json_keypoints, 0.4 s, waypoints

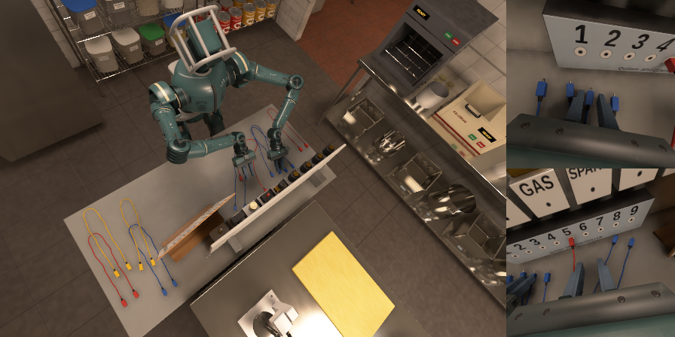R 531 -43 122, 73 -6 -68, -8 -100 -1, 24. L 578 164 32, 72 -15 -68, -21 -98 0, 24. Base. Camera 775 -494 1267, -21 38 -90, 61 77 19
{"right": {"points": [442.9, -36.5, 203.2, 532.5, -21.2, 121.8, 528.9, -65.0, 121.5]}, "left": {"points": [492.2, 182.4, 113.5, 573.8, 142.7, 32.0, 582.9, 185.7, 32.0]}, "base": [0.0, 0.0, 0.000]}

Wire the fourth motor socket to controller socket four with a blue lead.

{"right": {"points": [442.8, -36.5, 203.3, 532.4, -21.3, 121.9, 528.8, -65.1, 121.6]}, "left": {"points": [494.2, 182.0, 97.8, 575.8, 142.3, 16.3, 584.9, 185.3, 16.3]}}
